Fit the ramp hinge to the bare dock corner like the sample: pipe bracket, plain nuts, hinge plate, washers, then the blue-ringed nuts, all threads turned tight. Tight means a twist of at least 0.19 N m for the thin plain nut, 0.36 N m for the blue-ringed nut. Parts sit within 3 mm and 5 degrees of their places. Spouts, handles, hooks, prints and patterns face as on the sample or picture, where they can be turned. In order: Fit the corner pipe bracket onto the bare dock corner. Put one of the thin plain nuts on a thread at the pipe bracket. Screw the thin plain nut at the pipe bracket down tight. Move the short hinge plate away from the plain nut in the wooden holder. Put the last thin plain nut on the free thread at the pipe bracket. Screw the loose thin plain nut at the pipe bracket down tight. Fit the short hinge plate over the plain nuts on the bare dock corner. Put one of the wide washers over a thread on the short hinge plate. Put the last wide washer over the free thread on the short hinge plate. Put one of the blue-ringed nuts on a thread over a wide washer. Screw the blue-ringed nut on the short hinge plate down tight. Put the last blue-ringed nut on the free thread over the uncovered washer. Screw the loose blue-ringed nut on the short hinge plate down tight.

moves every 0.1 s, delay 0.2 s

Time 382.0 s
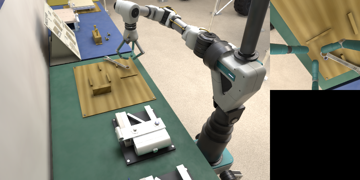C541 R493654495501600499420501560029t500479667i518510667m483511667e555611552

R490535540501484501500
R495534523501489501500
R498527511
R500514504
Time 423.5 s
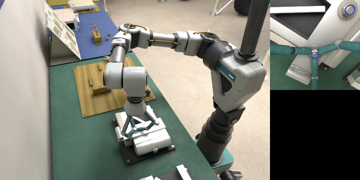C541 R501667372500600500545500411017t500485668i512507668m487507668e495600460

R501499500501437501500t500497500i502501500m497502500
R501500500501430501500t500497499i503501500
R501500499500427500500i502501500
R501499499500426500500t500499500i502501500
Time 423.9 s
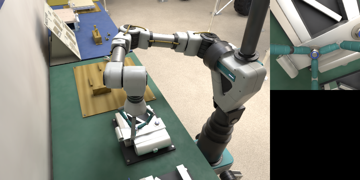C541 R501667372500600500591500459023t500482667i515509668m484509668e495602460

R501499500500425500500
R501499500500425501500
R502499499500425500500e500503501
R501499499500426500500
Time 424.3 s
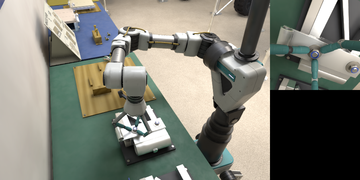C541 R501667372500600500589500545026t500481667i516510668m483509668e494604460

R501499499500426500500
R501499500500426500500
R501499500500425500500
R501499500500425501500
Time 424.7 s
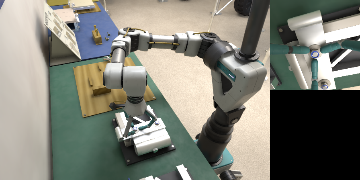C541 R501667372500600500521500598026t500481667i517510668m483509668e494605460

R502499499500426501500
R502499499500426500500
R502499499500426500500
R501499499500425500500
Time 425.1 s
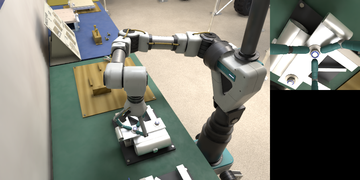C541 R501667372500600500437500577026t500481667i517510668m483509668e494606459

R501499500500425500500
R501499500500426500500
R501499500500426500500
R501499499500426500500
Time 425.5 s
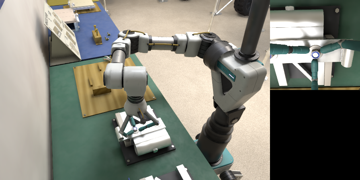C541 R501667372500600500400500498026t500481667i517510668m483509668e494608459

R501499499501425500500
R501500499501439501500
R501500499500463501500
R501499500500484500500
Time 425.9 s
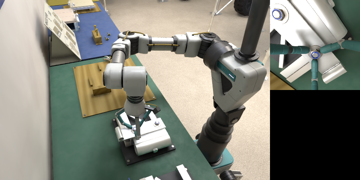C541 R501667372500600500436500423026t500481667i517510668m483509668e494609459

R501499500
hold
R502499499
R502499499500502500500t500505500i495497500m505498500
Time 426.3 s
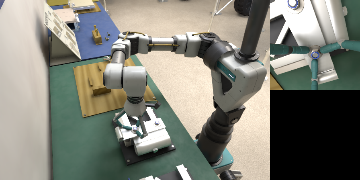C541 R501667372500600500448500415026t500481667i517510668m483509668e494609459

R502499499500505500500e500497502
R501499499500516500500t500505500i495497500m505498500
R501499499500532501500t500505500i495497500m500500499
R501499500500550501500t500501499i498499498m502499498
R501499500500563500500t500503497i495498496m506496496
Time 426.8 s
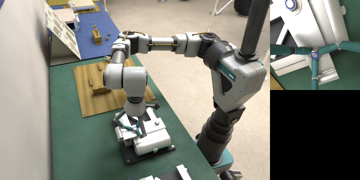C541 R501667372500600500439500421016t500486668i512507668m487508668e494608459

R501499500500570500500t500505496i493497495m508494496
R501499500500573500500t500506497i491496495m508494496
R502498499500574500500t500506497i490496495m508494496
R502498499500575500500t500507496i489495494m509494495
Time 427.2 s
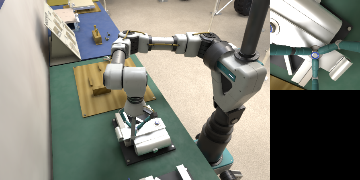C541 R501667372500600500401500483015t500487667i512506667m488507667e494607459

R502498500500575500500
R502498500500575501500e500495503
R502498500500574501500
R502498500500574501500
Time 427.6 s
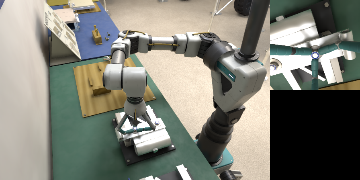C541 R501667371501600500426500567014t500487666i512507667m488507667e494607459

R502498500499574500500
R502498500499575500500
R502498500500575500500
R502498500500575500500
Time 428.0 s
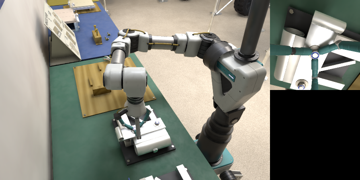C541 R501667372500600500505500600014t500487666i512507667m488507667e494605460

R502498499500574501500
R502498499500574501500e501492500
R502498499500574501500
R502497499500575500500
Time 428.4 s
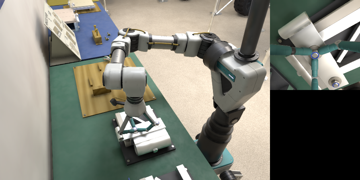C541 R501667372500600500581500558014t500487667i512506667m488506667e494604460

R502498499500575500500
R502497499500575500500m510496495
R502497499500574500500
R502497499500574500500
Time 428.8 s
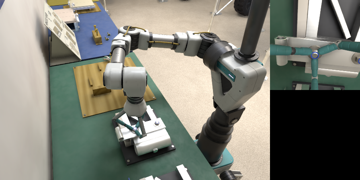C541 R501668372500600500596500473014t500487667i512506667m487506667e495602460

R502498499500561500500
R502498499500538500500
hold
hold
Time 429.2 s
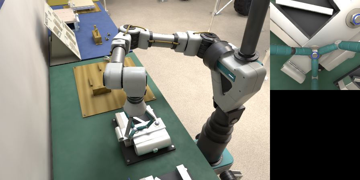C541 R501667372500600500546500411014t500487666i512506667m488507668e495601460

Rt500505497i491496494m509497495
Rt500504498i492497495m508497496
R502497499501498501500t500502499i496498498m504498498
R502497499501496501500t500501500i499500500m500499500
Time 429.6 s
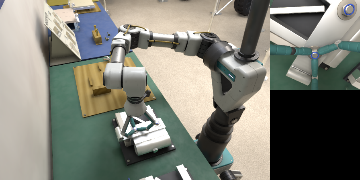C541 R501667372500600499539499408015t500487667i511506667m488507668e495601460

R502497499501485501500t500499500i501500500m499500500
R501497499500468500500i502501500m499501500
R501498499500450500500t500498499m499502499
R501499500500437500500t500498499i503502499m498502499
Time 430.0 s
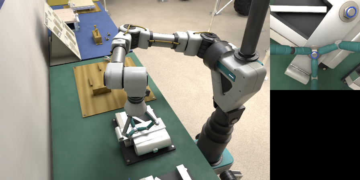C541 R501667372500600500554500416017t500485667i512507668m486507668e495601460

R501499500500430500500t500497500i503502500m497502500
R501499500500427500500t500497500m498501500
R501499500500426500500t500499500
R501499499500425501500e500502500
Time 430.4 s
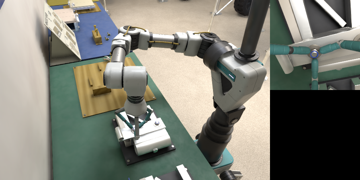C541 R501667372500600500598500479024t500481667i516509668m483509668e494603460

R501499499500425501500t500500501
R501499499500425501500
R502499499500426500500
R501499499500426500500
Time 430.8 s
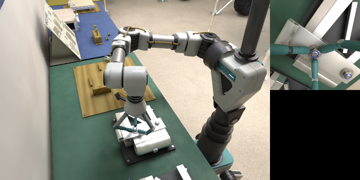C541 R501667372500600500577500564025t500481667i516509668m483509668e494604460

R501499500500426500500
R501499500500425501500
R501499500500425500500
R501499499500425500500
